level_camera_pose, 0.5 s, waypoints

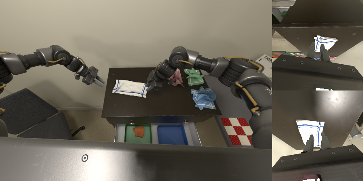R 77 577 397, -39 92 7, 6 10 -99, 26. L -232 576 429, 57 82 -6, 22 -8 97, 18. Base. Camera 1052, 0 84 54, 100 0 0
R519644349461592507506510401026 L442644357557582494522492597018 B500500500

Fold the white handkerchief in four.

R511645355482598507557517419030
